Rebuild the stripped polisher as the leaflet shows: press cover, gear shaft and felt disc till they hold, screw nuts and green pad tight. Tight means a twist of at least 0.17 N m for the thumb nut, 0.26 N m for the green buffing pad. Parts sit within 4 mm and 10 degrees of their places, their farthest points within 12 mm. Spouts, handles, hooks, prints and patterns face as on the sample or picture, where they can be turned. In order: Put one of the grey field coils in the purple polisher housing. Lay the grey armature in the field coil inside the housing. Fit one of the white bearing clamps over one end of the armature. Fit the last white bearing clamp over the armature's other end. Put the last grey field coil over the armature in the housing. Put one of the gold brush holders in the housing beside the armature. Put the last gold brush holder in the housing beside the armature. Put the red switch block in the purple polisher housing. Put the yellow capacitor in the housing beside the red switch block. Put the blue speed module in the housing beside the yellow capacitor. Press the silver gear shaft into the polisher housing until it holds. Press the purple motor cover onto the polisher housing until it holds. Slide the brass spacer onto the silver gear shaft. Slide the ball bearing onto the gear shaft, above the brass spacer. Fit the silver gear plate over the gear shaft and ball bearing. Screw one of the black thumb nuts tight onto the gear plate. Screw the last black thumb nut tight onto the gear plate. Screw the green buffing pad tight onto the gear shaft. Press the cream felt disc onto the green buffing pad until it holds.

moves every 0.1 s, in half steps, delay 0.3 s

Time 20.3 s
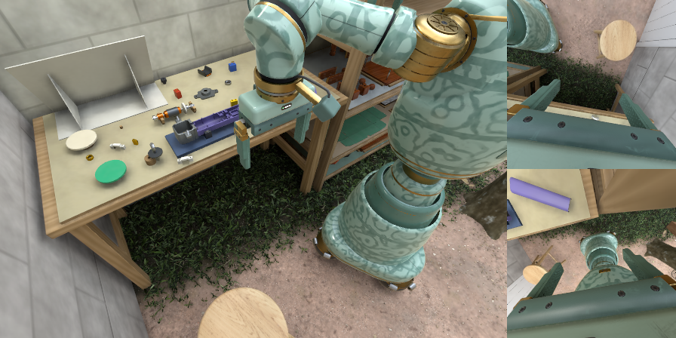C551 R594579462500600499585500553110e656524502 L507589332500600501415500447110e511547403

hold
B499501498
B496504494
L501500498 B492508488
B488512483
R501498496 B484516477
B480520472
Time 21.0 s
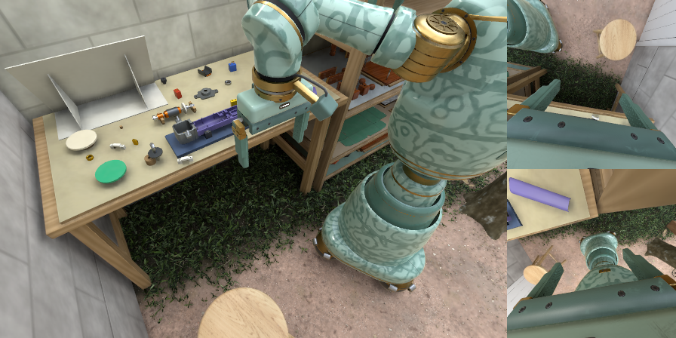C551 R595580462500600499585500552110e656524501 L506589333500600501414500449110e511547403

B477524467
B475526463
B473528460
B471530458
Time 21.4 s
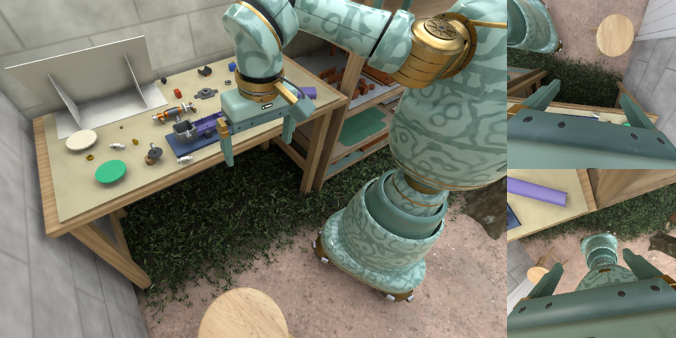C551 R598579454500600499589500545110e661524490 L499589333500600501411500455110e510547403

B470532455
B469533454
B469533454
B469533454
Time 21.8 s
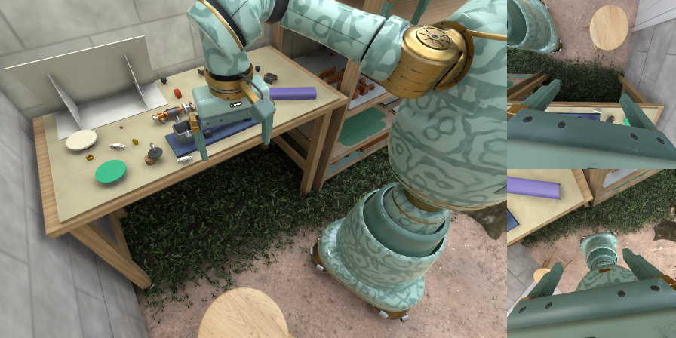C551 R601579443500600499594500534110e668524471 L488589334500600501406500467110e507547402

B469532455
B471531457
B473529460
B475527463
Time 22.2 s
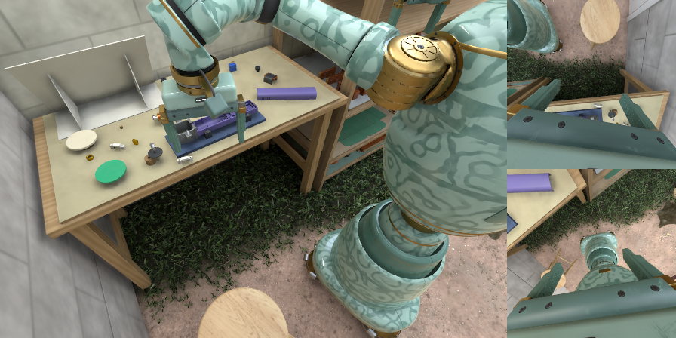C551 R603579429500600499598500520110e674524448 L475589338500600501402500481110e504547403

R502500501 B477524466
B480520471
B483516476
L502498501 B487513481
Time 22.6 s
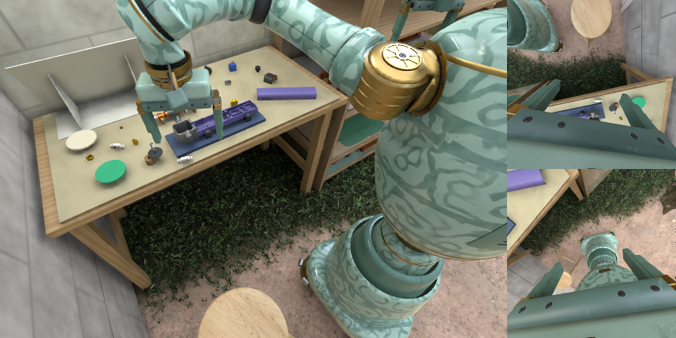C551 R603579417500600499600500508110e675524427 L465589343500600501400501493110e502547403

B491509487
B495505493
hold
hold
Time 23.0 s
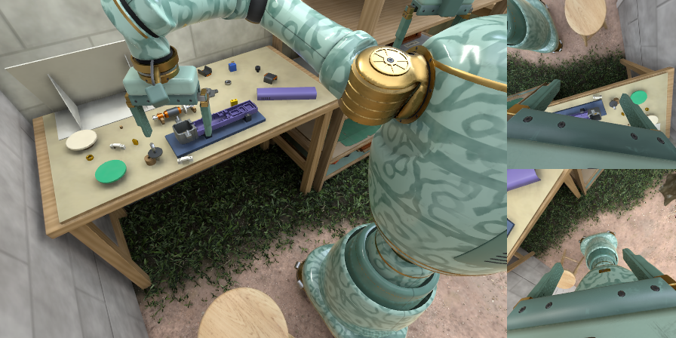C551 R602579411500600499600500501110e675524413 L460589346500600501400500500110e501547404

hold
hold
hold
R496500499498500503500
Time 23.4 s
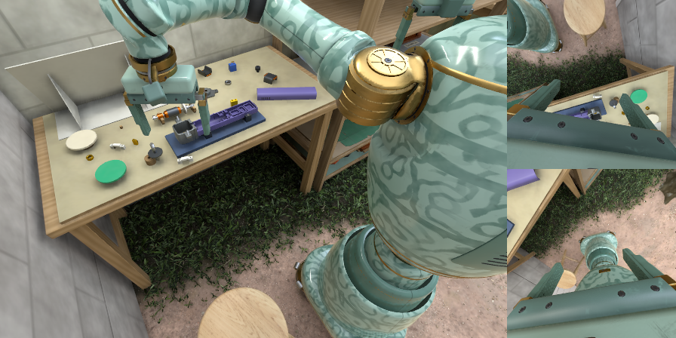C551 R602579410500600499600500500110e675524411 L459589346500600501400500500110e500547404

R490504500494500508500
R480506503489502514500
R472508504484502521500
R464512508478502529500
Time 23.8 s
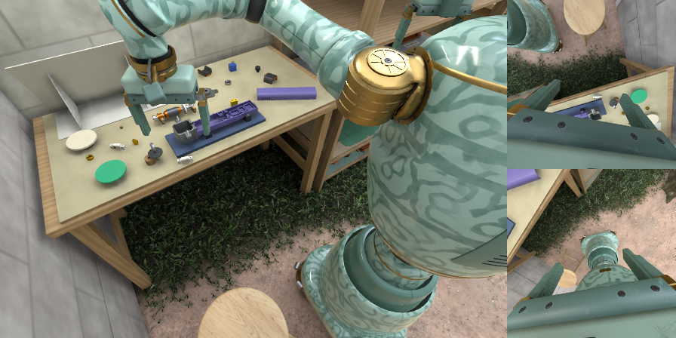C551 R602580410498600498600502500110e675525412 L459589346500600501400500500110e500547404

R457516510473504535500
R455518516470508540500
R455520523466512542500
R460524530466516542500
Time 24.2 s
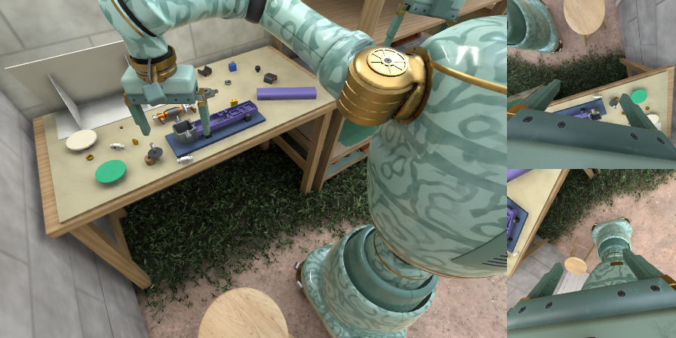C551 R596582411484598486599516498110e677534416 L459589346500600501400500500110e500547404

R468528536466520542500
R478534541465524539500
R486542547465528536500
R494552551466530535500
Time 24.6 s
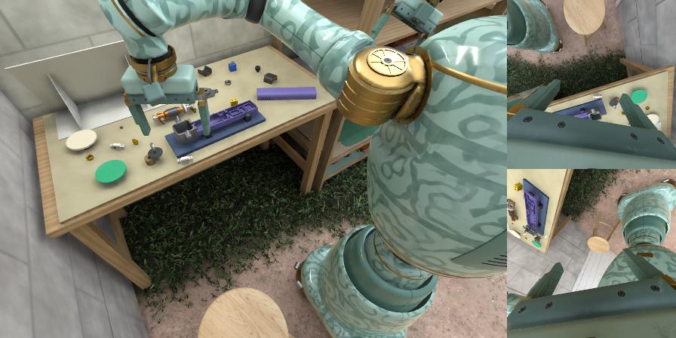C551 R586586416454582466589543482110e682554420 L459589346501600501400501500110e500547404

R503562552467534530500
R514574551465536526500
R524584548466536522500
R530594543468536519500
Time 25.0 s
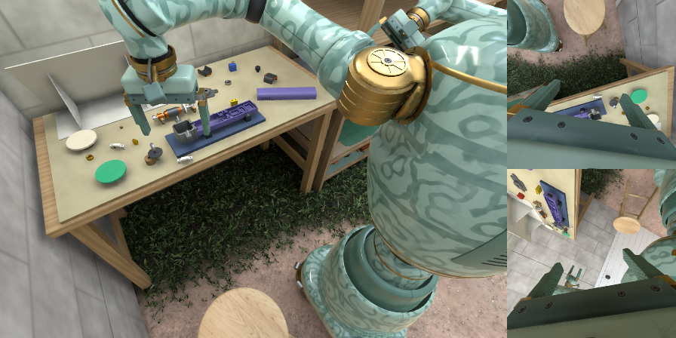C551 R582597428424551461564556448110e688578418 L459589346501600501400501500110e500547404

R535600537469536514500
R541604526470536510500
R547608518471536508500
R550610508472534504500
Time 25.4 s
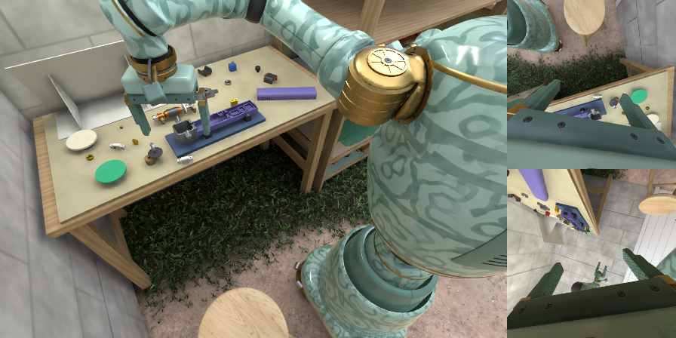C551 R587614438409531472541548423110e694599408 L459589346501600501400501500110e500547404

R551612499474532501500
R552610492476530499500
R555608481474528498500
R558606474475526496500
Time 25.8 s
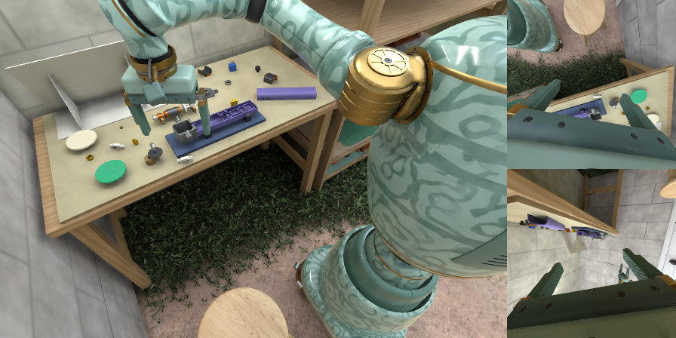C551 R597638442403522492515530406110e699613394 L459589346500600501400500500110e500547404

R558606466478526493500
R559604459478524493500
R559600452478524493500
R560598445477522490500
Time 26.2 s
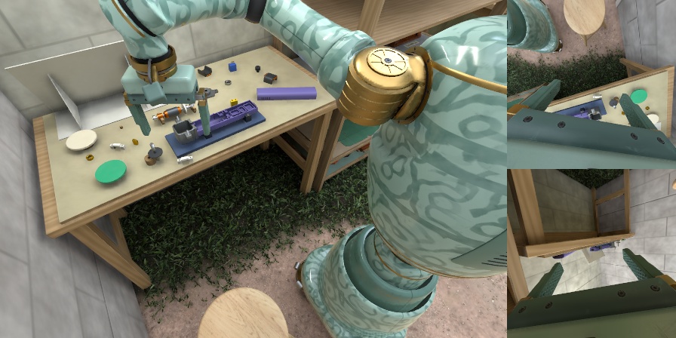C551 R611666437404524510492509401110e703622380 L459589346500600501400500500110e500547404

R560592438478520489500
R562590432480520490500
R563586427480520490500
R561582423480518487500
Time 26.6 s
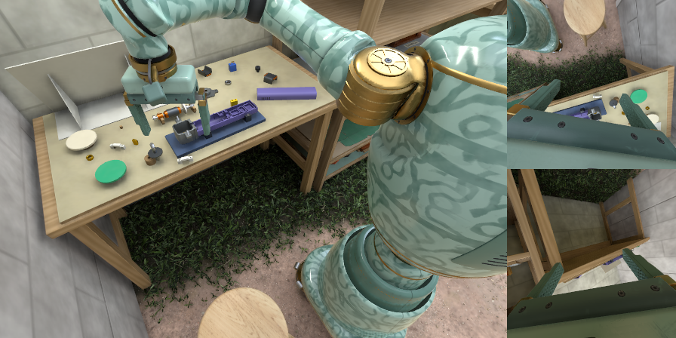C551 R624688426408533522474493404110e706627366 L459589346500600501400500500110e500547404

R562576419480518487500
R564572413480516487500
R562566409480514487500
R562560406481514485500
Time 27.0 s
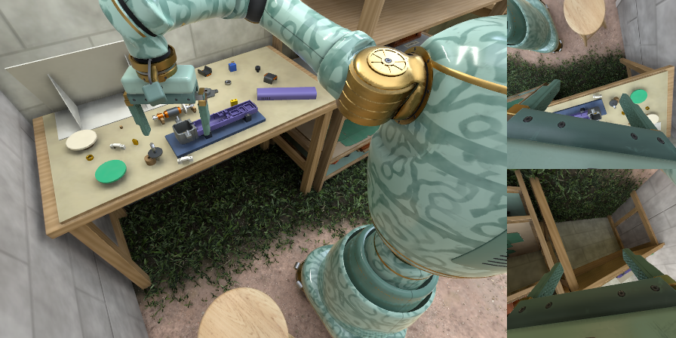C551 R638707409416545529460481411110e709629352 L459589346500600501400500500110e500547404

R561556403481514485500
R561550401481512485500
R560546398481512485500
R562542396481512485500
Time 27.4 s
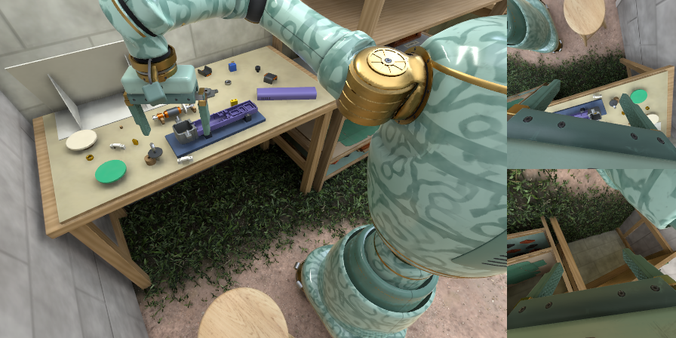C551 R652721388424558530447473419110e712628340 L459589346500600501400500500110e500547404

R561534393481510485500
R562528392481510483500
R559522389481510483500
R559516389481508485500
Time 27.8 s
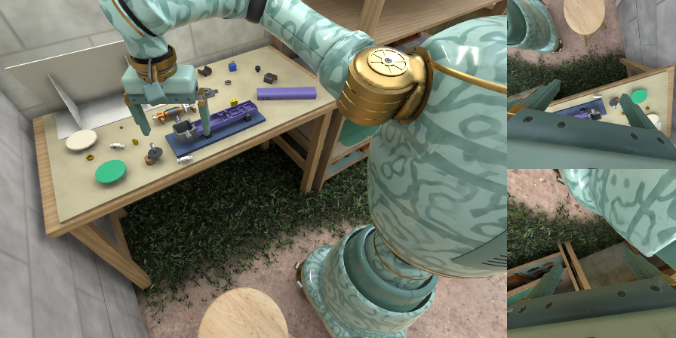C551 R666731365434570527437468429110e713625328 L459589346500600501400500500110e500547404

R559514389481506485500
R556510394484506485500e507480468
R550508405485506486500
R542508422486506489500
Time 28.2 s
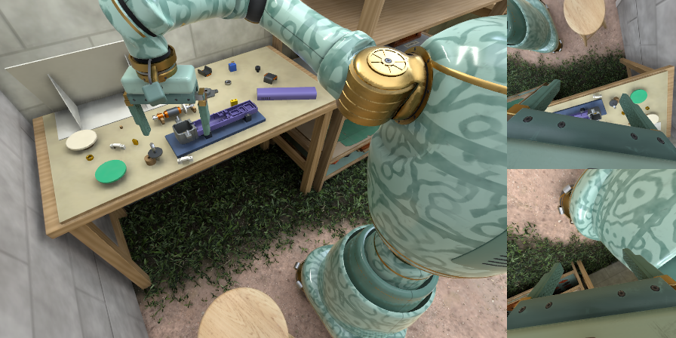C551 R679735341445581520429466438110e715620318 L459589346500600501400500500110e500547404

R533506437489504492500
R523504457494502495500
R512502474495502496500
R504500488
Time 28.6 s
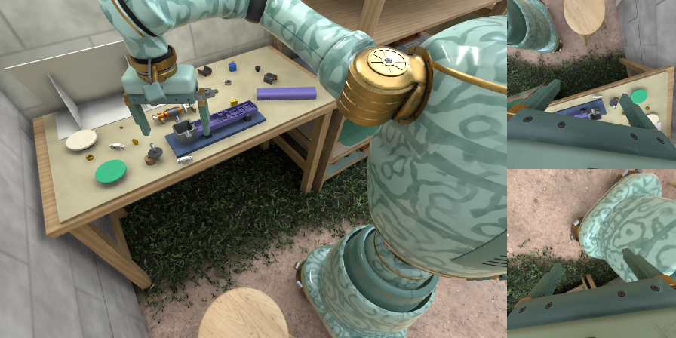C551 R689736323453587513423467445110e716616312 L459589346500600501400500500110e500547404

hold
R500500500
hold
hold
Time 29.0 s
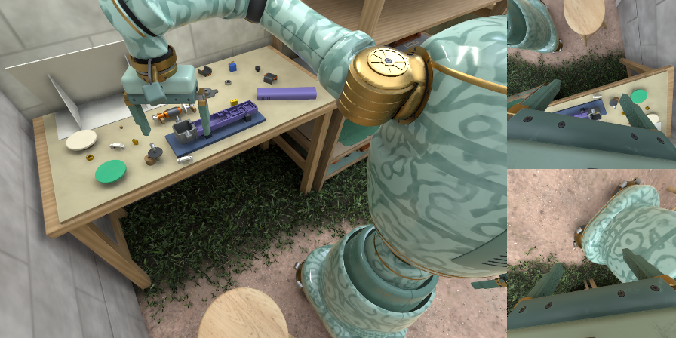C551 R692737316456589511422467447110e715616310 L459589346500600501400500500110e500547404

L500498500
L498494499496502502500
L498486499494502505500
L497480500491504508500
L494474501486506512500
L493466502482506514500
L494460505481508515500e529512522
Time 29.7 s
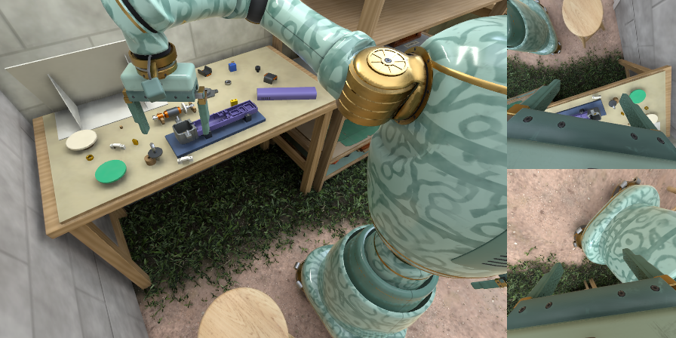C551 R692737316456589511422467447110e715616310 L459588346499600498400499501110e501547405

L495452506477510517500e533512523
L496444512473512522500e539524528
L497438518471514525500e543536530
L500436523465514526500e547542528
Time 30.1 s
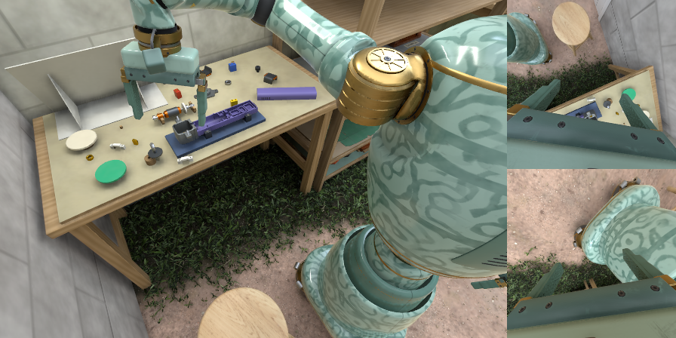C551 R692737316456589511422467447110e715616310 L458580347488598486401489507110e506550409

L503438522462516524500
L507450518462514516500
L510466507461510508500
L511482496459508501500e513570500
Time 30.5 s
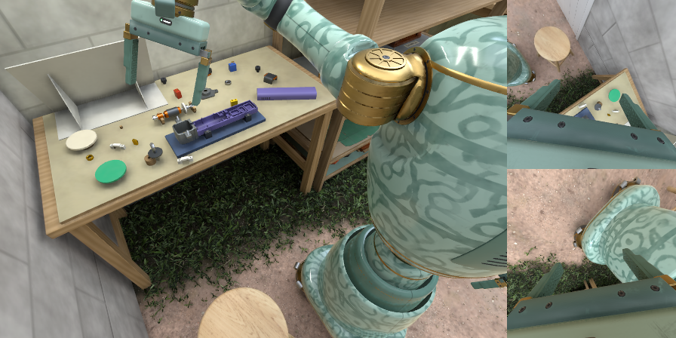C551 R692737316456589510422467447110e715616310 L457569350471590469405476519110e515557415

L511492486456504494500e497578490
L510494477453500489500e491578483
L512494474453498486500e487578477
L515490474451496485500e486578469
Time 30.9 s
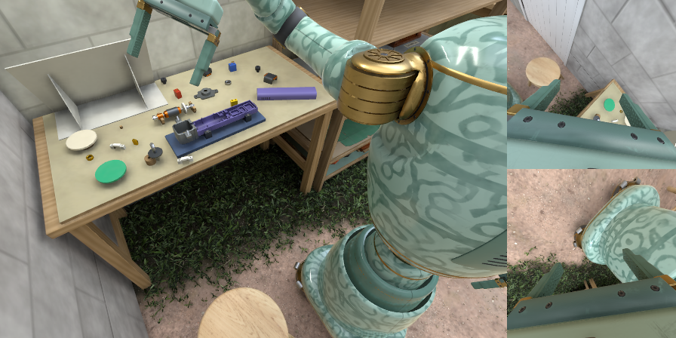C551 R692737316456589510422467447110e715616310 L459559352458572445411476538110e521570417

L515486474449494484500e485580463
L515482477448492483500e486580456
L516476482445490483500e484580448
L518472486445488483500e485578441
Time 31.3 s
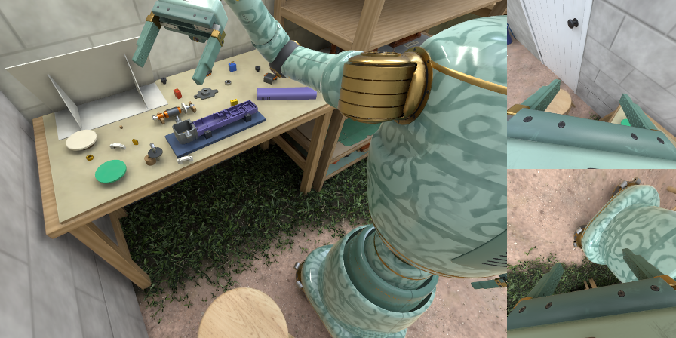C551 R692737316456589510422467447110e715616310 L462557347464551422409500542110e519587412

L522470491443486482500e483576434
L522464497442484484500e483572427
L522462504441484485500e483566419
L524462511439480484500e484560409
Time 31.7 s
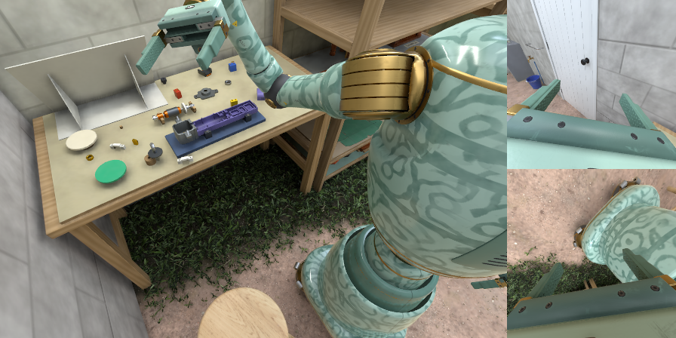C551 R692737316456589511422467447110e715616310 L466552343475518405409528529110e515605401

L528464519441476485500e483552404
L528464529440474487500e481544400
L526468538440472490500e480536394
L528472546440470492500e481524390
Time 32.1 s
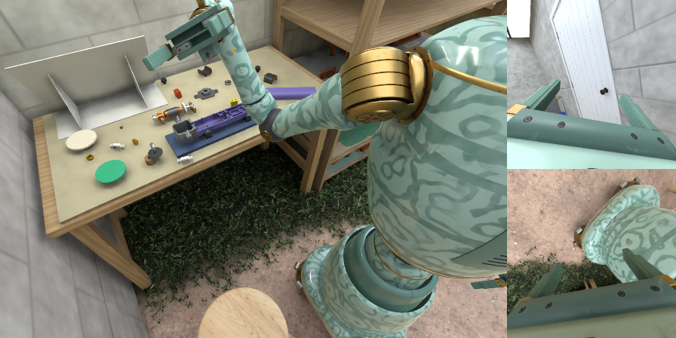C551 R692737316456589511422467447110e715616310 L471544343487476404412547500110e512620383

L530478553439470494500e482514388
L531486559440468497500e482504385
L531496564440466502500e482492385
L531506569441464505500e481480387
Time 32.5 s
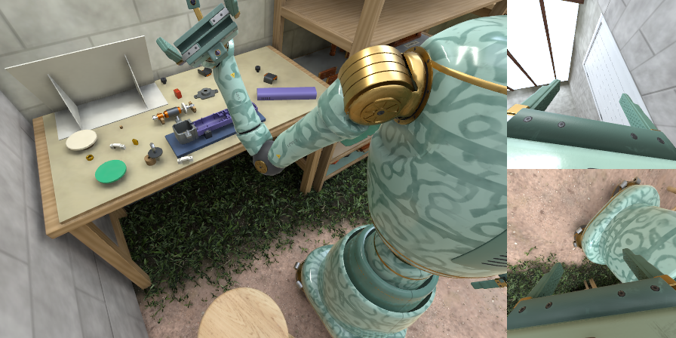C551 R692737316456589511422467447110e715616310 L476538350500440420419547465110e508627360

L533518573442462511500e479470389
L545526580441456521500e474456395
L567536594440442542500e468438403
L587562620440426572500e456420419
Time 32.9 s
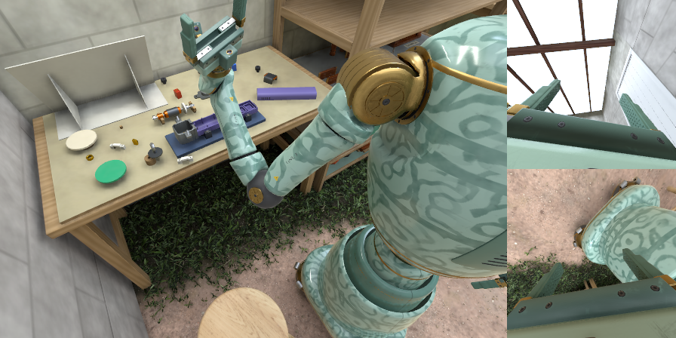C551 R692737316456589511422467447110e715616310 L483535364515411457433523429110e504626334

L592608663438422591500e440404447
L574640690441438581500e432412491
L559652680446458554500e435430529
L554662654448468541500e444442543
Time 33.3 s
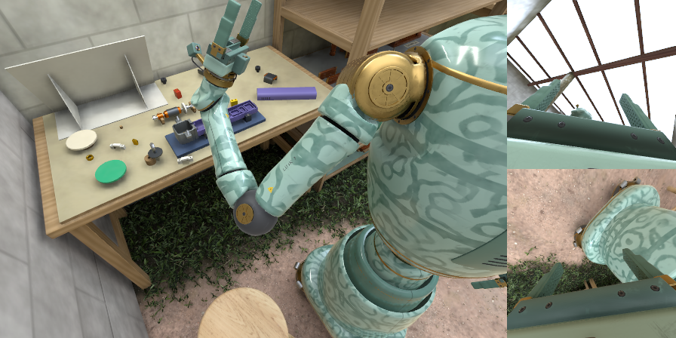C551 R692737316456589511422467447110e715616310 L498544388550416520478466408110e497613314

L552672623448472541500e452448549
L547668594448474538500e461456551
L539636578453476525500e469468557
L533580575459478501500e479486564
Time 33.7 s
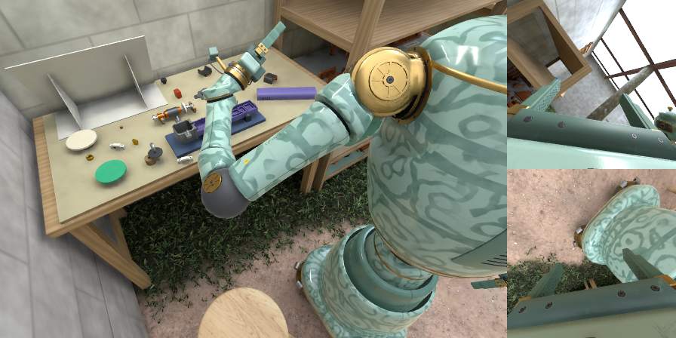C551 R692737316456589510422467447110e715616310 L513577427564462567532435432110e483598317

L531532571462478484500e487498563
L533510563464480478500e491498561
L534508551461484478500
L532514540459486481500
